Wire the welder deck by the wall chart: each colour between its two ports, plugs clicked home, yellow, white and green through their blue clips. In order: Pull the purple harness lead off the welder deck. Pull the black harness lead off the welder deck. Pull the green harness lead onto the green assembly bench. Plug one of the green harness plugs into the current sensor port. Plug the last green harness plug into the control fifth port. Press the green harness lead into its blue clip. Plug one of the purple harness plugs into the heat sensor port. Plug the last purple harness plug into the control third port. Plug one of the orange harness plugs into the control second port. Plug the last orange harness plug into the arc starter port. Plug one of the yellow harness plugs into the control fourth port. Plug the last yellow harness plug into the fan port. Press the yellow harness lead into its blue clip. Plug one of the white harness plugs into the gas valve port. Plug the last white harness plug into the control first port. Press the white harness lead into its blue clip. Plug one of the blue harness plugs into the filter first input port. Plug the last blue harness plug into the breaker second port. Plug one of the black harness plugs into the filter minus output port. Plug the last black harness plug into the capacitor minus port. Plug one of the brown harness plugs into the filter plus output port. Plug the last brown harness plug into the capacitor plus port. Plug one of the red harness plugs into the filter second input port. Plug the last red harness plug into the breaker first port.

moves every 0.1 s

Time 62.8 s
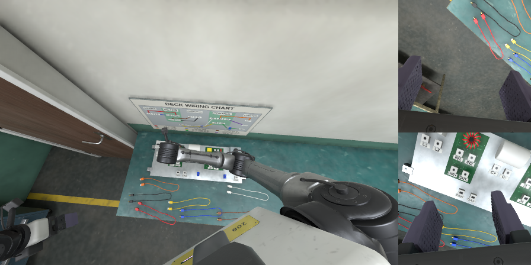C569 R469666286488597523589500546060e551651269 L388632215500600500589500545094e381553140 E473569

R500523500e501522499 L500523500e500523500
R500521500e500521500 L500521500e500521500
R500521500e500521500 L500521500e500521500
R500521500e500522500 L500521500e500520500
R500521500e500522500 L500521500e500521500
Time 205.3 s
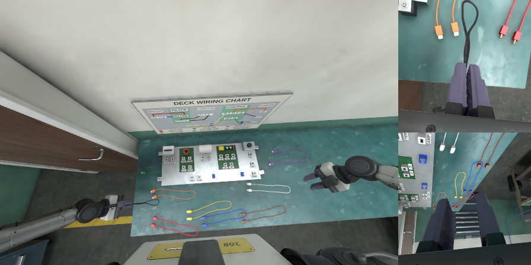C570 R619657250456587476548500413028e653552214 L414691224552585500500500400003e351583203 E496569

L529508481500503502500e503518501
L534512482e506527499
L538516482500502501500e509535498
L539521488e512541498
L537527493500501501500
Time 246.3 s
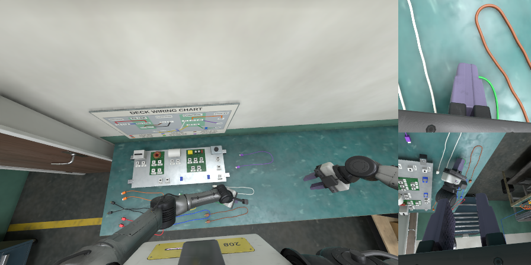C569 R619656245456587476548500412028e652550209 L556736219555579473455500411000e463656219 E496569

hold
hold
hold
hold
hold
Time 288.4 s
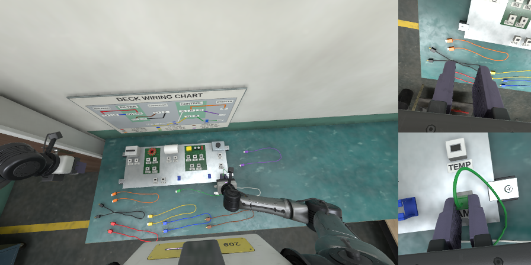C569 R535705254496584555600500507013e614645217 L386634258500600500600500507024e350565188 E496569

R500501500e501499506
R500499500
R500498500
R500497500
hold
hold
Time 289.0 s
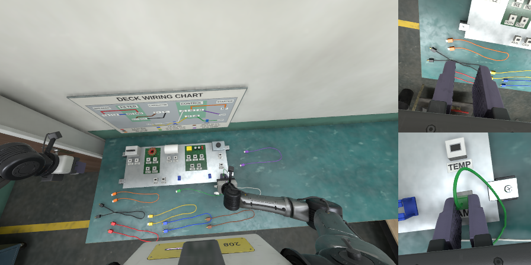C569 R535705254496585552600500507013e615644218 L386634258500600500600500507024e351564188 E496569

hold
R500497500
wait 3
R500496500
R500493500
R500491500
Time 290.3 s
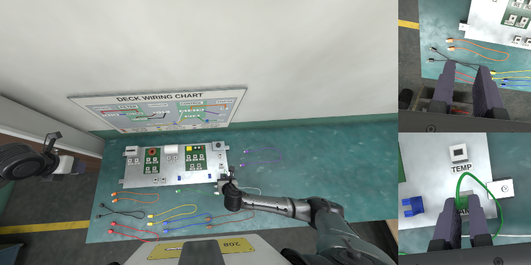C569 R535701254496585553600500507013e615644218 L386634258500600500600500507024e351565188 E496569

R500504500
R500505500
R500505500
R500505500
R500505499
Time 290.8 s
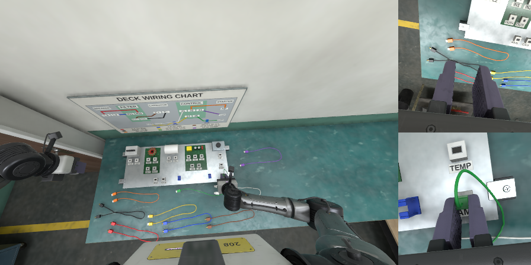C569 R535703254496585553600500507013e615644218 L386634258500600500600500507024e351564188 E496569

R500505500
hold
hold
hold
R500507500
R500510500
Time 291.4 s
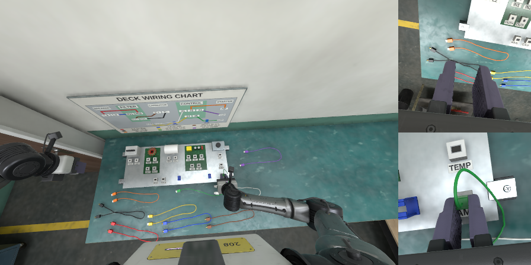C569 R535704254496584554600500507013e615644217 L386634258500600500600500507024e350565188 E496569

R500510500
hold
R500501500
R500497500
R500496500
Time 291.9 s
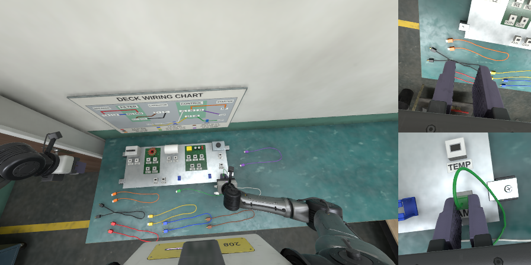C569 R535705254496585552600500507013e615645217 L386634258500600500600500507024e351565188 E496569

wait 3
R500498500
hold
R500499500
hold
hold
R500498500
hold
hold
R500494500
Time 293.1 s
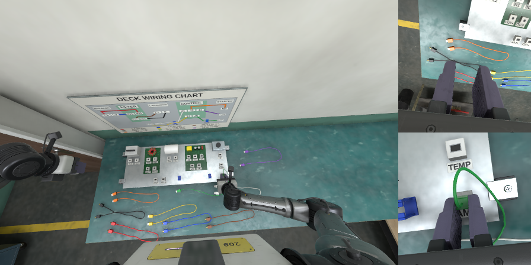C569 R535705254496585552600500507013e615645218 L386634258500600500600500507024e351564188 E496569

R500490500e503498504
R500485500e504497504
R501484500e504497503
R500485500
R500488500
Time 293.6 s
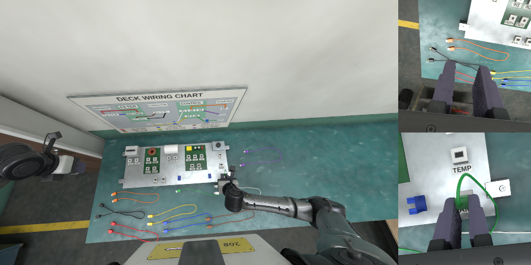C569 R535698254496585553600500507013e616643219 L386634258500600500600500507024e351564188 E496569

R500493500
hold
hold
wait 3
R500502500
hold
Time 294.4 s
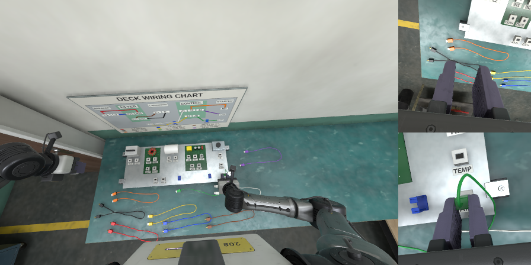C569 R535696254496585553600500507013e617643219 L386634258500600500600500507024e351564188 E496569

hold
hold
R500507500
R500513500
R499514500
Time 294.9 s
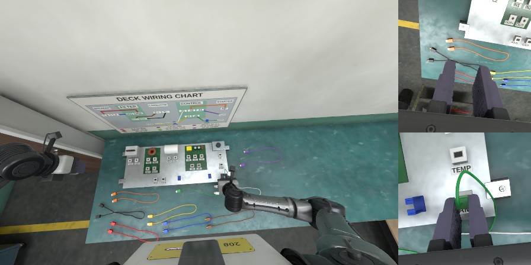C569 R535699254496585553600500507013e616643218 L386634258500600500600500507024e351564188 E496569

R500511500
R500508500
R500505500
R500504500
R500504500
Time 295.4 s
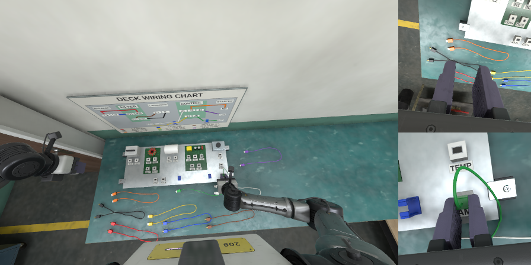C569 R535703254496585553600500507013e615644218 L386634258500600500600500507024e351564188 E496569

R501505500
R500505500
R500505500
R500505500
hold
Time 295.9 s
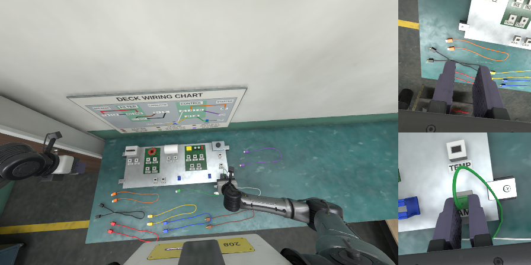C569 R535704254496584554600500507013e615644217 L386634258500600500600500507024e350564188 E496569

hold
R500508500
R500512500
R500512500
R500509500
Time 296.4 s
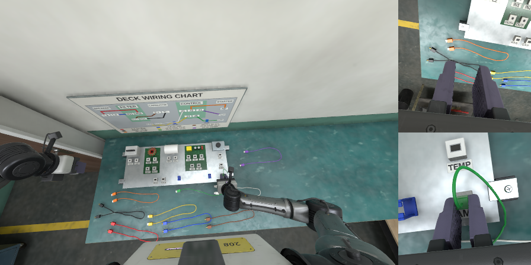C569 R535705254496584554600500507013e614645217 L386634258500600500600500507024e350564188 E496569

hold
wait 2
R500504500e500499505
R500499500
R500498500
hold
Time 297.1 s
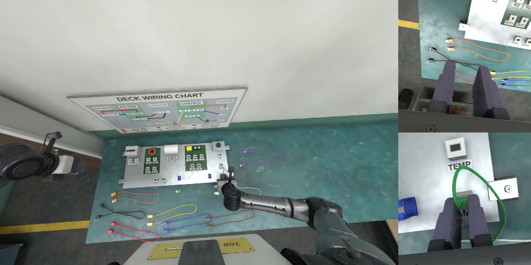C569 R535705254496585553600500507013e615644218 L386634258500600500600500507024e351565188 E496569

hold
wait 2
R500498500500500500515
hold
hold
R500498500501500500500
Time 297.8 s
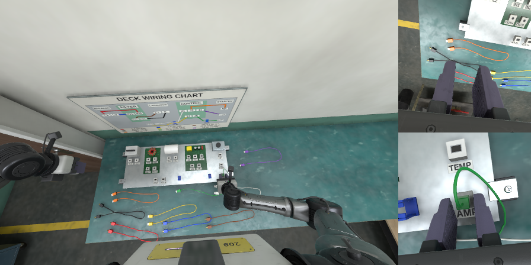C569 R535704254496585553600500507027e615644218 L386634258500600500600500507024e351564188 E496569

hold
R500501499
R500497497
R500491494
R500482490499501500500
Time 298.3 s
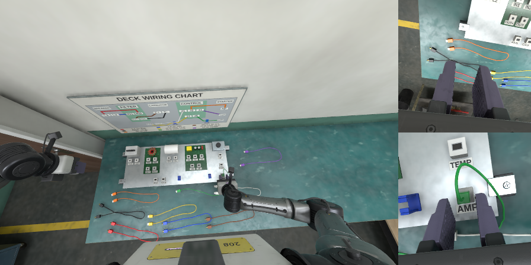C569 R535702253496585553600500507028e615644217 L386634258500600500600500507024e351564188 E496569

R499474486497503500500
R494466484494506500500e496503498
R487460485489510500500e485510501
R480461488484515501500e470519502
R474470490479520502500e457525501
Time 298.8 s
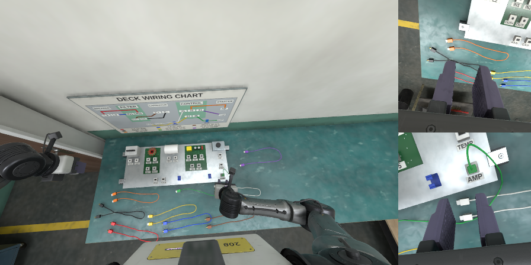C569 R529684245503593536599501490028e610648216 L386634258500600500600500507024e351564188 E496569

R470481492477523504500
R468488494476524506500
R469493495476523508500
R470497496477523510500
R470499496479523512500
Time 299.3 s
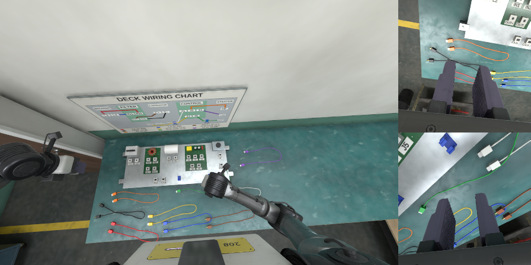C569 R515679243498600498588500453028e586659212 L386634258500600500600500507024e351565188 E496569

R470500496480523513500e469508481
R470501496481523515500e483504490
R470502496482524517500e496501496
R471502496484524519500e498501486
R471503494486523520500
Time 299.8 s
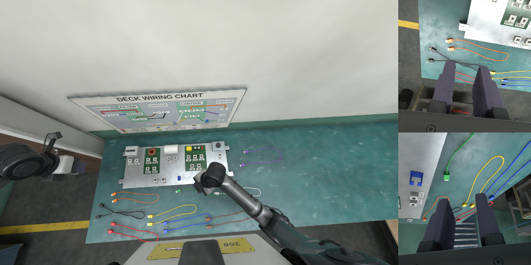C569 R498680240460587472558500418028e577661205 L386634258500600500600500507024e351565188 E496569

R470508493488523521500
R469514493489523522500
R471522494492522522500
R473531494494521521500
R479536495496517517500
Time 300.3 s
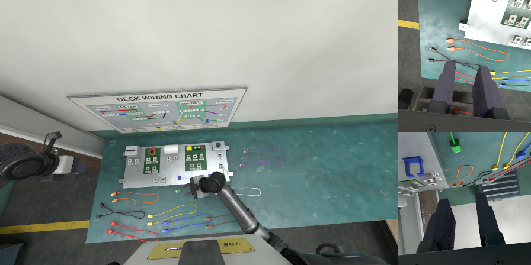C569 R484688237425563479526499403028e571660184 L386634258500600500600500507024e351564188 E496569

R485532497498512512500
R492522499500507507500
R497511499
R500503499501501500500
R500500500
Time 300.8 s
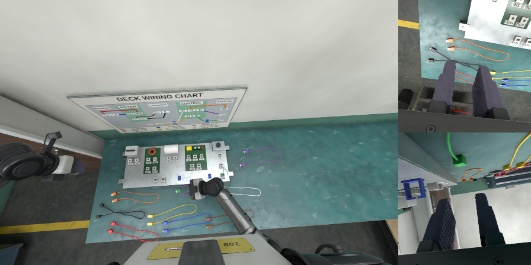C569 R480698236416553488514500401028e568659178 L386634258500600500600500507024e351565188 E496569

hold
R495503499
R488507498500498500500
R481514497500497500500
R478520496501497500500
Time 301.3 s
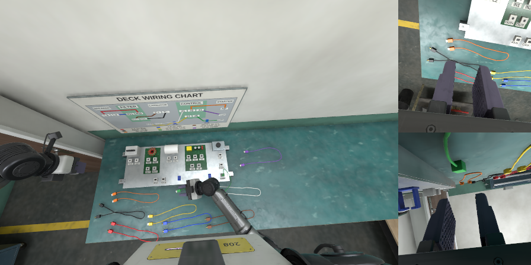C569 R474702235416553486517500401028e565659180 L386634258500600500600500507024e351564188 E496569

R481523495501497500500
R487521496
R494517499500499500500
R498513500
R499509500
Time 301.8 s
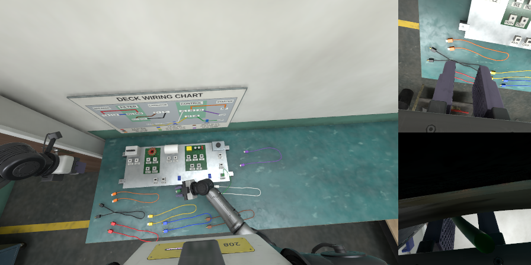C569 R469711234417553484519500402028e560660184 L386634258500600500600500507024e351564188 E496569

hold
hold
R500503500500500499472
hold
hold
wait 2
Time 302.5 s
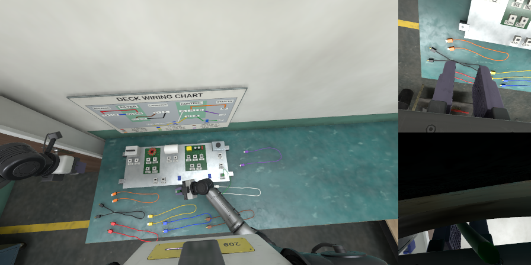C569 R469711234417553484519500402013e559660184 L386634258500600500600500507024e351565188 E496569

hold
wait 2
R499495499501500498500
R497486499501500495500
R496474500501500492500
R496465502502500490500
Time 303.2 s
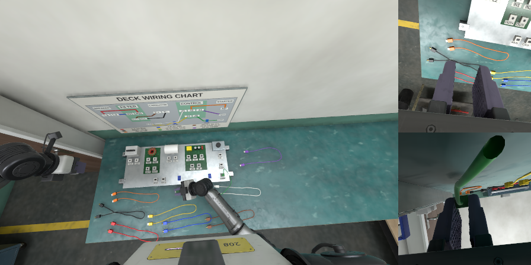C569 R469706234420558484519500402013e559660182 L386634258500600500600500507024e351564188 E496569

R498458504503500487500
R502454506503499484500
R512456513504496479500
R524462520506493474500
R536473527508489471500
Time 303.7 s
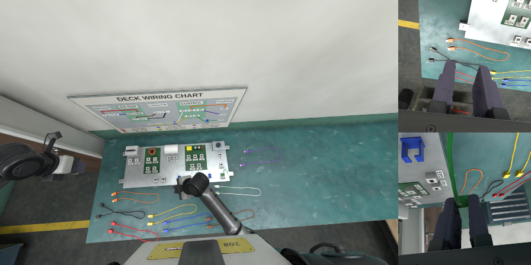C569 R473684239444582487524501403013e554660186 L386634258500600500600500507024e351564188 E496569

R545485529509485470500
R550496531511483470500e519505555
R550501530512481472500e527502553
R546505528513479474500e530499548
R540508525514477476500e530496542
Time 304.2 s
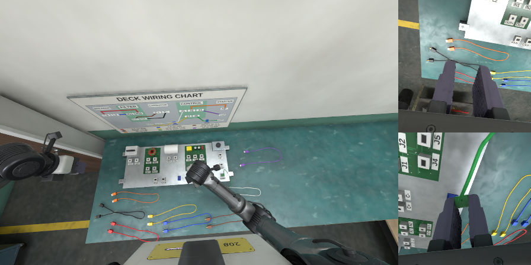C569 R497681254493600497553501415013e563662212 L386634258500600500600500507024e351565188 E496569

R530512520515476479500e529493536
R521514516516474482500e527492531
R509517510515471486500e522492526
R500519506514469490500e518493522
R493520504514468493500e515493519
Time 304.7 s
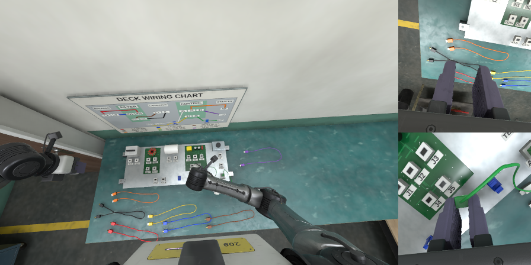C569 R505689262516594529587500450013e575659227 L386634258500600500600500507024e351565188 E496569

R490520505513468495500e513493518
R489519508512469497500e512492518
R490516512510472498500e513491518
R493511513507477499500e512491517
R496507512504484500500
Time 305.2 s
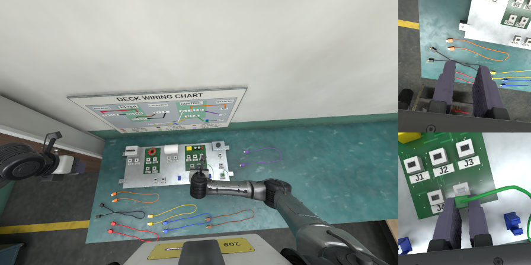C569 R501698266501586552600499500013e582654236 L386634258500600500600500507024e351564188 E496569

R498504508502492501500
R499501503501497501500
hold
hold
R500505500
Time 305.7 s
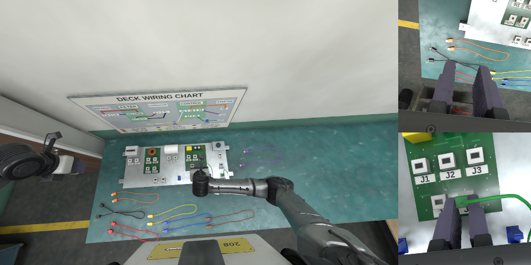C569 R500698268496584553600500508013e583653238 L386634258500600500600500507024e351564188 E496569

R500510500
R500511500
R500509500
R500506500
R500505499
